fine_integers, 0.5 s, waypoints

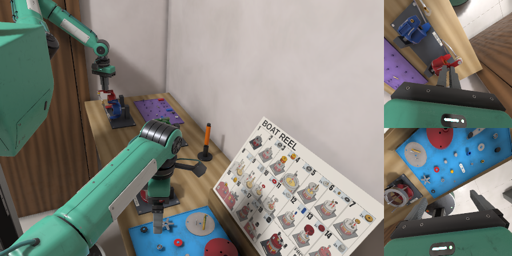R 518 -256 998, 0 0 -100, 0 -100 0, 110. L 200 643 936, 0 0 -100, -92 38 0, 8. Base. Camera 530 -764 1536, 9 86 -50, 100 -6 8
51788,-25578,99843,-31411,3,42,11000,20038,64262,93560,-17445,26109,26,789,0,0,0

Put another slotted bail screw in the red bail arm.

51725,-25577,99856,-31401,4,40,11000,19932,64262,93551,-8082,30347,4,2289,-3,0,-4
